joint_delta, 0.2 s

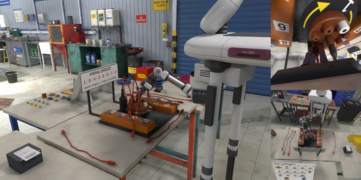R joints 71 63 -66 116 81 -85 -10, 748 -57 138, 43 44 -79, -72 69 0, 20. Torso joints 621. Base. Camera -256 992 662, 67 -68 -31, -72 -69 -4

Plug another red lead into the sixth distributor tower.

R500501500500502499500508 B500500500
